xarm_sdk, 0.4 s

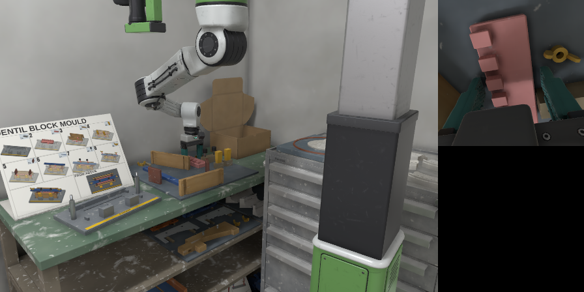R 751 -323 27, 0 0 -100, -15 -99 0, 74. Base. Camera -297 795 515, 60 -75 -27, -78 -62 0
arm.set_servo_cartesian([750.7, -323.2, 27.1, 179.9, 0.0, -8.6])
arm.set_gripper_position(669)
base.move(0.0, 0.0, 0.0)

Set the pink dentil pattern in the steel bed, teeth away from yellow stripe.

arm.set_servo_cartesian([750.9, -323.2, 27.7, 179.9, 0.1, -8.8])
arm.set_gripper_position(307)
base.move(0.3, 0.0, 0.0)
